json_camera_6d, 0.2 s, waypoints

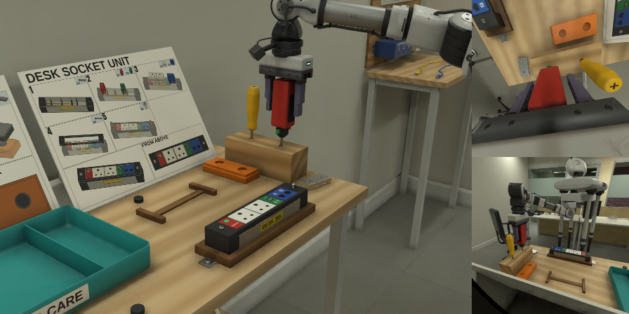R 108 -111 1206, -1 93 36, -78 -23 58, 64. Base. Camera 1281, 1 -94 -35
{"arm": {"position": [0.108, -0.111, 1.206], "rotation": [-0.627, 0.274, -0.729, -0.779, -0.233, 0.582], "gripper": 0.064}, "base": [0.000, 0.000, 0.000]}

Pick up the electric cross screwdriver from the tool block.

{"arm": {"position": [0.108, -0.110, 1.207], "rotation": [-0.627, 0.273, -0.730, -0.779, -0.234, 0.582], "gripper": 0.033}, "base": [0.000, 0.000, 0.000]}
